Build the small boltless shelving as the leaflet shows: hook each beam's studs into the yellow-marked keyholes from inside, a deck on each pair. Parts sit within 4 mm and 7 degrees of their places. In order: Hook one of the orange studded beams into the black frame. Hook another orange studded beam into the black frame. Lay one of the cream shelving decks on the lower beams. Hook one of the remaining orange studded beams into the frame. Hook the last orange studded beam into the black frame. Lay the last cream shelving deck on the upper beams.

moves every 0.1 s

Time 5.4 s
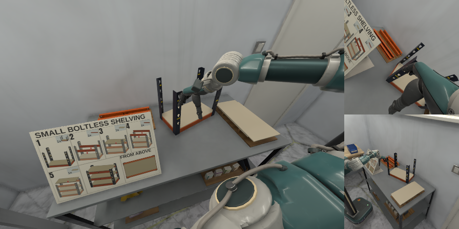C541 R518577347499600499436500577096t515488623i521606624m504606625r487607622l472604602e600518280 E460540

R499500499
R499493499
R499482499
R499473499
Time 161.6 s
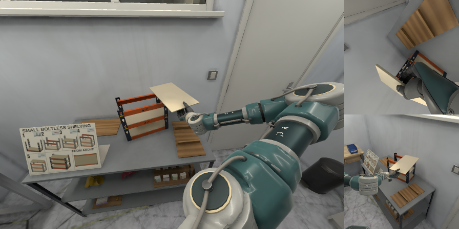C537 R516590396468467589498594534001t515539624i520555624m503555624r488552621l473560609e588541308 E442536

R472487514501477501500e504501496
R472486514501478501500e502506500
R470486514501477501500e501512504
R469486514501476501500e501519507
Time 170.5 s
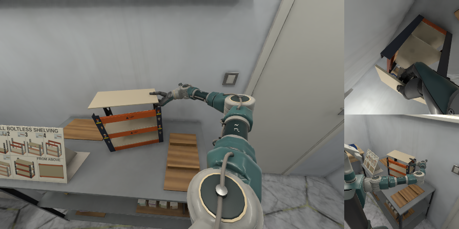C537 R467584410406465499465594501001t514540624i521556624m503556624r487554620l473557609e561562337 E442536

R498515497494499501500
R500512498
R500510500t502532483m501489495r501498499l500499500
R502508500
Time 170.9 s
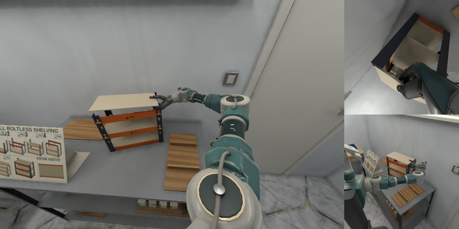C537 R466591410406465500466594496001t514540624i521556624m503556624r487554620l473556609e559563338 E442536

R503506499
R505503498
R507500498
R506499499500500500500
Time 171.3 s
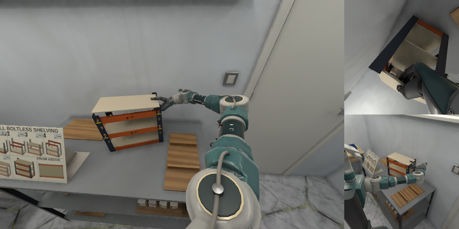C537 R468593411406466500466594496001t515540624i521556624m503556624r488554620l473556609e559563338 E442536

R503499498500500498500
R501499498500501498500
R500499498501503500500
R500500498502502501500
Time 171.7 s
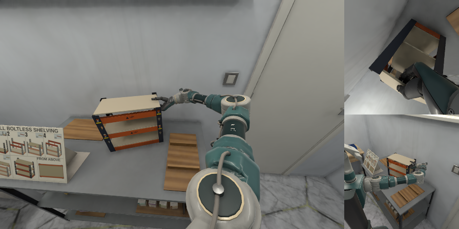C537 R469594411405469501469595498001t515540624i521556624m503556624r488554620l473556609e560563337 E442536

R500501498503501500500
R500502498504500500500
R500502498505499500500
R499502498503499499500
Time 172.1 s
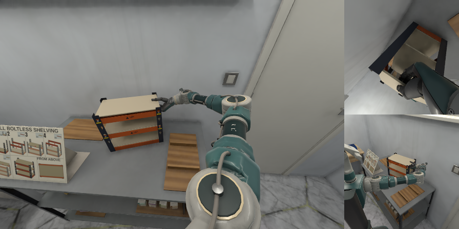C537 R469595411404470499470595504001t515540624i521556624m503556624r488554620l473556609e560563337 E442536

R498502497502500498500
R498501497501500497500
R499500497501500496500
hold
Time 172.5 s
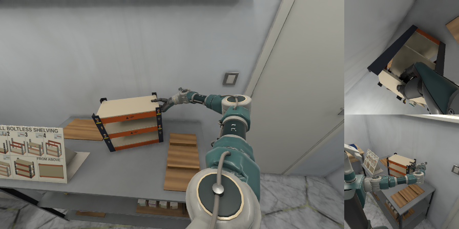C537 R468597411403476498476597506001t515540623i521556624m503555624r488554620l473556609e560563337 E442536

hold
R500499498500499500500
hold
R500498498500500500500
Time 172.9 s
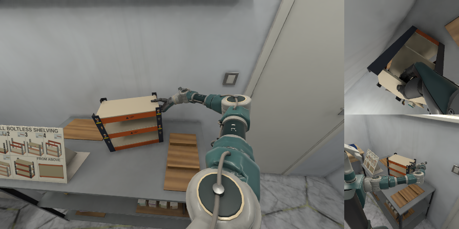C537 R468597411403477498477597506000t515540623i521556624m503555624r488554620l473556609e560563337 E442536

hold
hold
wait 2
R501499499500500500500t501524488i500491496m501491496r500499500l500499500
R501499500t500509497i500497499m501497499l500499500
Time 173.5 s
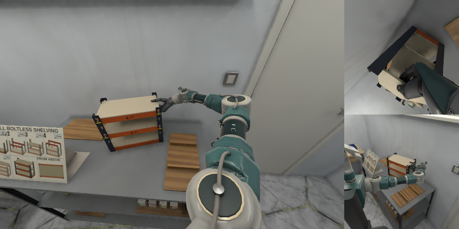C537 R468597411403477498477597506001t515540623i521556624m503555624r488554621l473555609e560563337 E442536

Rt500499500i500501500m500501500r500501500l500501500
Rt500499500i500501500l500502500
Rt500499500i500502500m499502500r500502500l500503500
Rt500498500i500502500m500502500r500503500l500504500
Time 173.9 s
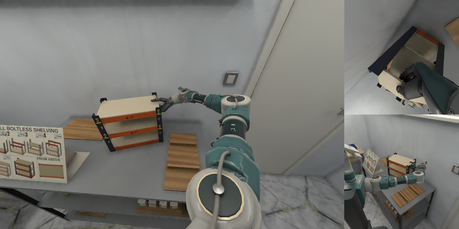C537 R468597411403477498477597506005t515538624i521559625m503558625r488556621l472557609e560563338 E442536

Rt500493500i500506500m500506500r500506500l500507500
Rt500489500i500511500m501510500r500510501l500511500
R500499498i500508500r500509501
Ri500503501m501504501l500506500
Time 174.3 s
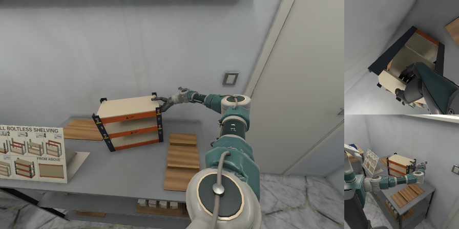C537 R468597411403477498477597506025t515528624i521568625m504567625r488566621l472568609e560563338 E442536

Rm500501501r500503500
hold
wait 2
R502499498
R509499498
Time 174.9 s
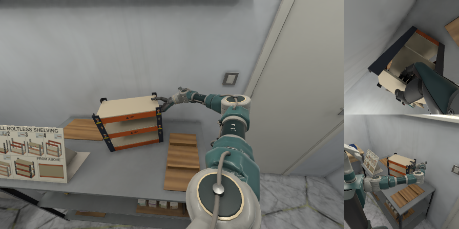C537 R468597411403477498477597506026t515527624i521567626m504567626r488568621l472570609e560563338 E442536

R518500498
R523500498
R525500498
R525499496
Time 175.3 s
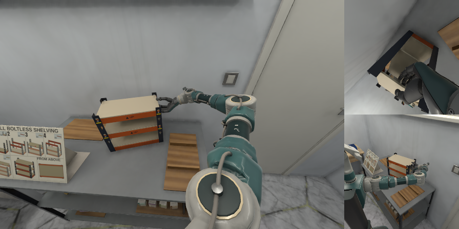C537 R477597411403477498477597506026t515527624i521567626m504567626r488568621l472570609e564562335 E442536

R524499492t500497501i500503500m500503500r500503500l500503500
R525497489t500491501i500509500m500509500r500508500l500509500
R526495487t500486501i500514500m500514500r500512500l501511500
R527493486t500483500i500516500m500516500r500516500l500516500e518496487
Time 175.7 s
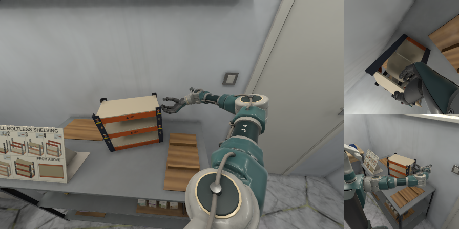C537 R488596408403477498477597506042t515519625i521576626m504576626r488575622l472578609e571559331 E442536

R527491486t500484500i500515500m500515500r500515500l500515499
R528489486r500511500
R528490486
R523491488
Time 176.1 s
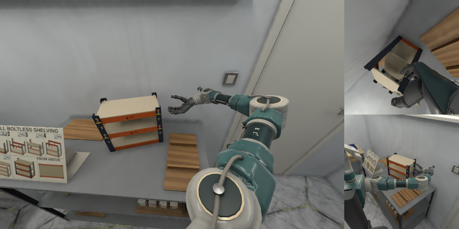C537 R500593402403477498477597506072t515503625i521590626m504590626r488591622l472593608e579556324 E442536

R516493491
R508496495
hold
hold
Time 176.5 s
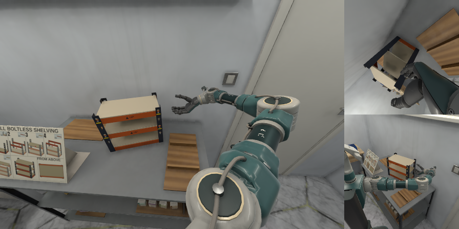C537 R505591401403477498477597506073t515503625i521591626m504591626r488591622l472593608e581555321 E442536

hold
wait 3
R499500499
hold
hold
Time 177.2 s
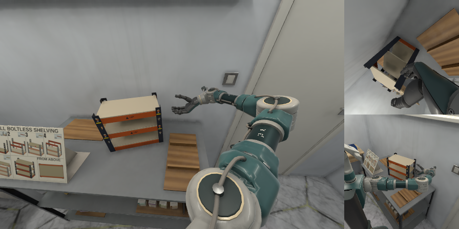C537 R505591401403477498477597506073t515503625i521591626m504591626r488591622l472593608e581555321 E442536

hold
hold
hold
hold
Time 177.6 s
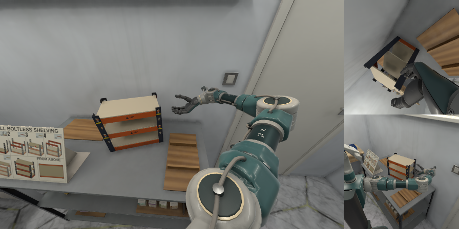C537 R505591401403477498477597506073t515503625i521591626m504591626r488591622l472593608e581555321 E442536

hold
hold
hold
hold
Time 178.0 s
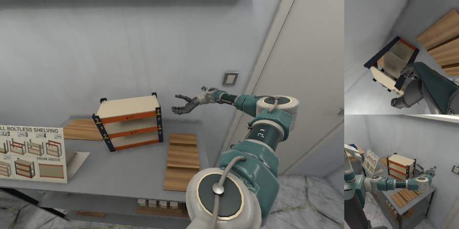C537 R505591401403477498477597506073t515503625i521591626m504591626r488591622l472593608e581555321 E442536

done
